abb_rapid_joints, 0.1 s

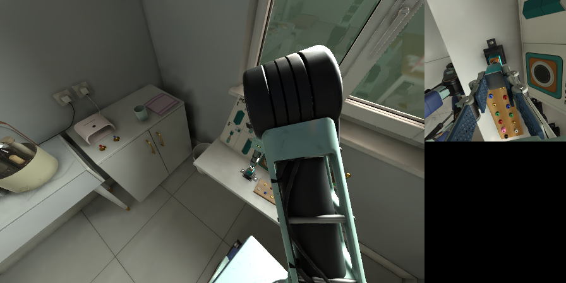R joints -68 44 -34 103 35 43 96, 395 337 166, 0 1 -100, 99 16 0, 26. Torso joints 387. Base. Camera -28 190 798, 43 45 -78, 72 -69 0
MoveAbsJ [-68.2,44.3,-34.1,103.1,35.4,43.5,96.0], vmax, fine, tool0;
g_MoveTo 25.7;
Set_torso [387.5];
Set_base [0.0,0.0,0.0];

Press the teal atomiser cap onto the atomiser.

MoveAbsJ [-67.5,45.6,-33.0,103.1,36.4,42.0,95.3], vmax, fine, tool0;
g_MoveTo 0.0;
